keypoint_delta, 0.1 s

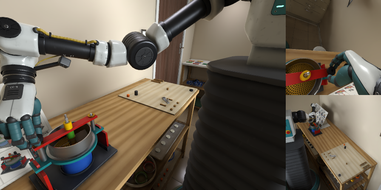R -269 244 270, -1 100 0, 32 0 -95, 25, tips 15 26 125, 24 66 125, 6 66 125, -10 40 66, -21 39 60. Base. Camera 425, 1 41 91, 100 -2 0

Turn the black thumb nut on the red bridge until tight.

R500500500502500496500500505t500503499i499500500m501500500r500500500l500500500 B500500500
